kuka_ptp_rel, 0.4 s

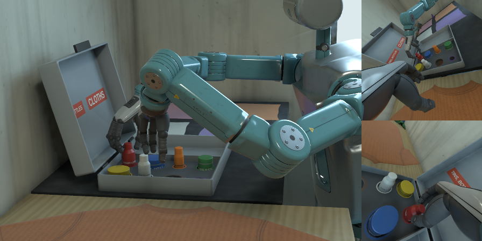R joints 111 10 -86 71 69 -62 33, 687 27 80, 6 -1 -100, 85 52 5, 36, tips 15 21 125, 21 72 125, 5 73 126. L joints 93 45 -34 73 92 -104 -43, 604 316 154, 0 1 -100, -34 94 1, 60, tips 15 -9 124, 21 -83 126, 4 -84 126. Torso joints 128. Base. Camera 571 1521 540, -2 -97 -25, -100 3 -3

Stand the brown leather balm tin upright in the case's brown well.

R: PTP_REL {A1 3.23, A2 0.31, A3 1.60, A4 0.04, A5 2.83, A6 -2.94, A7 -1.16}
R: GRIP(36.6)
R: SET_middle({middle_x 0.0, middle_y 1.0, middle_z 0.0})
L: PTP_REL {A1 -0.08, A2 0.00, A3 -0.01, A4 0.02, A5 -0.02, A6 0.05, A7 -0.01}
L: GRIP(59.9)
